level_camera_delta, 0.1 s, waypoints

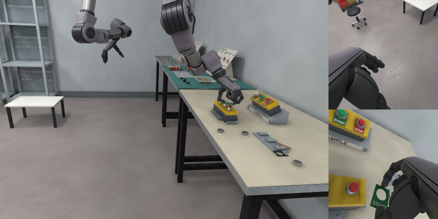R 314 312 977, 0 100 0, 92 0 -39, 23, tips 15 20 109, 23 71 110, 5 44 64, -12 42 57, -28 39 52. L -331 188 1524, 28 92 29, 96 -28 -4, 96, tips 15 12 123, 26 -105 124, 5 -106 125, -16 -106 122, -40 -102 103. Base. Camera 1211, 1 34 94, 100 -4 0

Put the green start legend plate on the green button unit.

R509511579500457500485t501505499i499495499m500500501r500500500l500499501 L500500500500500500500 B500500500
